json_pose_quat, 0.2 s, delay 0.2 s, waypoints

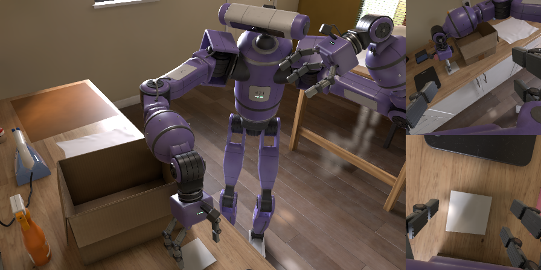R 768 -146 62, 23 12 -97, 66 -75 6, 116. L 450 81 423, 28 -76 -59, -94 -35 0, 128. Camera 1269 -44 778, -82 -14 -56, -17 99 0
{"right": {"position": [0.768, -0.146, 0.062], "rotation": [0.017, -0.925, -0.356, -0.129], "gripper": 0.116}, "left": {"position": [0.450, 0.081, 0.423], "rotation": [0.260, 0.732, -0.507, 0.374], "gripper": 0.128}}

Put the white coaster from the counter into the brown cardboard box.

{"right": {"position": [0.769, -0.144, 0.036], "rotation": [0.021, -0.918, -0.376, -0.124]}, "left": {"rotation": [0.260, 0.731, -0.507, 0.374]}}
